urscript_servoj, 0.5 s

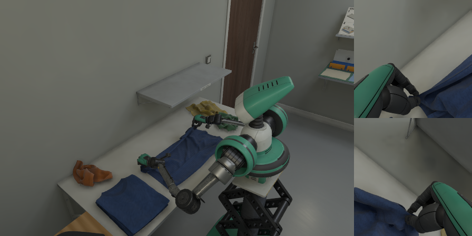R joints 22 45 -27 109 9 -40 40, 601 -221 97, 51 6 -86, 85 11 52, 0, tips 15 36 125, 17 51 126, 6 45 62, -10 43 56, -22 42 51. L joints 29 54 -32 98 28 -34 33, 611 290 59, 39 -5 -92, -91 12 -39, 0, tips 14 -37 125, 17 -51 125, 6 -45 63, -10 -43 56, -22 -42 51. Torso joints 259. Base. Camera -347 1074 1170, 55 -64 -53, -77 -64 -2
servoj([0.3889, 0.7777, -0.4678, 1.8989, 0.1618, -0.7020, 0.7067]) # right
rq_move(255) # right
set_thumb([0.015, 0.036, 0.125]) # right
set_index([0.017, 0.051, 0.126]) # right
set_middle([0.006, 0.045, 0.062]) # right
set_ring([-0.010, 0.043, 0.056]) # right
set_little([-0.022, 0.042, 0.051]) # right
servoj([0.4975, 0.9346, -0.5666, 1.7102, 0.4946, -0.5934, 0.5692]) # left
rq_move(255) # left
set_thumb([0.014, -0.037, 0.125]) # left
set_index([0.017, -0.051, 0.125]) # left
set_middle([0.006, -0.045, 0.063]) # left
set_ring([-0.010, -0.043, 0.056]) # left
set_little([-0.022, -0.042, 0.051]) # left
set_torso([0.259])
set_base([0.000, 0.000, 0.0000])

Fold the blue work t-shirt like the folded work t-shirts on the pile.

servoj([0.0925, 0.7596, -0.3544, 1.9995, -0.0703, -0.5856, 0.8142]) # right
set_thumb([0.017, 0.062, 0.115]) # right
set_index([0.022, 0.026, 0.114]) # right
set_ring([-0.010, 0.044, 0.056]) # right
set_little([-0.021, 0.041, 0.052]) # right
servoj([0.2374, 0.9127, -0.4133, 1.7908, 0.2429, -0.4489, 0.7146]) # left
set_thumb([0.017, -0.062, 0.115]) # left
set_index([0.021, -0.026, 0.114]) # left
set_middle([0.006, -0.044, 0.063]) # left
